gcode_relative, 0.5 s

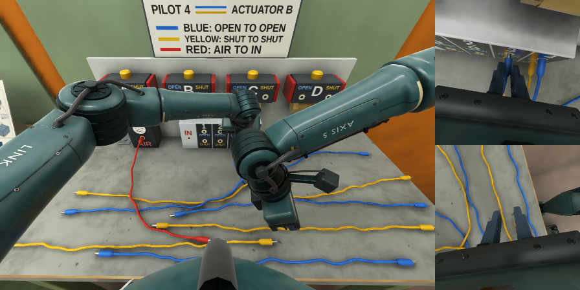R 288 -156 126, -5 -50 -87, -100 9 0, 23. L 602 -70 97, 52 -1 -85, -6 -100 -2, 13. Base. Head 0 42. Camera 112 0 491, 74 0 -67, 0 -100 0

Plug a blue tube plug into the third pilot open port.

T2 G91 G1 X14.3 Y-0.3 Z0.2 A0.0 B0.0 C0.0 S0.5
M100 (base) -0.3 0.1 0.0
